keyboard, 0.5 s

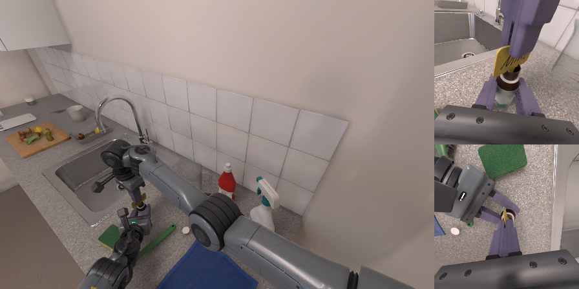R -295 559 421, 0 100 0, -83 0 55, 1. L -295 640 426, -15 34 93, 99 0 16, 34. Base. Camera 694, 0 60 80, 100 0 0

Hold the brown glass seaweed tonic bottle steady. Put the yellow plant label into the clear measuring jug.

R> x1 L> x34
